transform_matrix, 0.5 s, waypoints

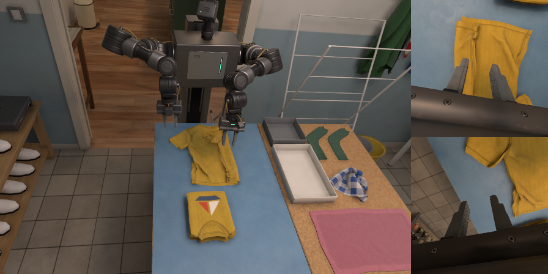R 493 -233 997, 10 7 -99, 17 98 8, 35. L 637 16 997, 25 -5 -97, -17 -99 0, 36. Base. Camera 1500 -357 1889, -70 21 -68, 19 98 11
right matrix: -0.981 0.170 0.097 0.493 0.177 0.982 0.066 -0.233 -0.084 0.082 -0.993 0.997; gripper: 0.035
left matrix: 0.952 -0.172 0.253 0.637 -0.166 -0.985 -0.047 0.016 0.257 0.003 -0.966 0.997; gripper: 0.036
base: 0.000 0.000 0.000

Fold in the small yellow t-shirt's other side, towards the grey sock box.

right matrix: -0.981 0.170 0.098 0.492 0.177 0.982 0.068 -0.236 -0.085 0.084 -0.993 0.997
left matrix: 0.952 -0.172 0.254 0.636 -0.166 -0.985 -0.045 0.013 0.258 0.000 -0.966 0.997
base: 0.000 0.000 -0.228
